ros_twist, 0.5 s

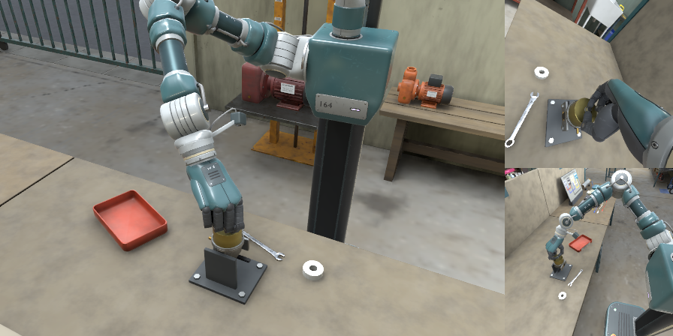R 576 -97 136, -1 1 -100, 57 82 0, 2, tips 18 34 107, 18 58 109, 7 43 74, -10 40 66, -21 39 59. Camera 1126 169 686, -77 -30 -56, -37 93 1

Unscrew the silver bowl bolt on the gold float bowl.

twist: {linear: {x: 0.000, y: 0.004, z: 0.001}, angular: {x: 0.00, y: 0.00, z: 0.43}}
gripper: {position: 0.000}
thumb: {thumb_x: 0.002, thumb_y: 0.031, thumb_z: -0.016}
index: {index_x: 0.006, index_y: -0.023, index_z: -0.017}
middle: {middle_x: 0.000, middle_y: 0.000, middle_z: -0.012}
ring: {ring_x: 0.000, ring_y: 0.000, ring_z: -0.010}
little: {little_x: 0.001, little_y: 0.001, little_z: -0.007}
